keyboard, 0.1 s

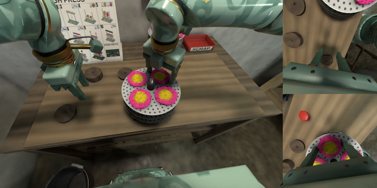R 69 297 283, 7 99 9, 79 0 -61, 84. L -184 285 206, 0 100 0, 13 0 -99, 44. Base. Head -7 56. Camera 429, 0 83 56, 100 0 0

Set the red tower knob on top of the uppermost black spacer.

R> r3
